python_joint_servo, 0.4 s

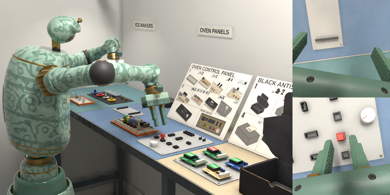R joints 126 53 -115 106 -135 111 83, 539 -352 81, 15 -36 -92, -92 -38 0, 28. L joints 98 65 -64 128 -102 103 -52, 405 191 152, 3 -41 -91, -100 -7 0, 110. Torso joints 229. Base. Camera 228 -1875 556, 16 96 -23, 99 -16 0
right.servo_j([2.192, 0.918, -2.007, 1.850, -2.362, 1.932, 1.443])
right.gripper.move(0.028)
left.servo_j([1.705, 1.127, -1.109, 2.242, -1.774, 1.794, -0.903])
left.gripper.move(0.110)
torso.move(0.229)
base.move(0.000, 0.000, 0.000)

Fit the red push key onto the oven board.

right.servo_j([2.156, 0.932, -2.012, 1.815, -2.376, 1.888, 1.432])
left.servo_j([1.706, 1.127, -1.109, 2.242, -1.774, 1.794, -0.903])
